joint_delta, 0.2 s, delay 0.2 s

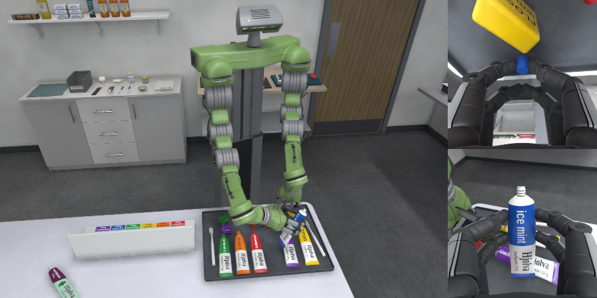R joints 15 19 48 31 111 -132 51, 608 -119 154, 5 88 -48, 100 -7 -2, 30, tips 18 -23 146, 18 22 146, -18 25 146, -18 -27 146. L joints -32 6 72 13 64 -150 157, 418 -21 30, -34 17 -92, -46 -89 0, 12, tips 18 14 146, 18 -14 147, -18 -6 143, -18 6 143. Torso joints 772. Base. Camera 1247 -691 1005, -77 34 -55, 41 91 -1

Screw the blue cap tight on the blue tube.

R500500500500500500500485t500510497i500487496m500482495r500518495 L500496499504497503497502t500501500i500499500m500499500r500502500 B500500500
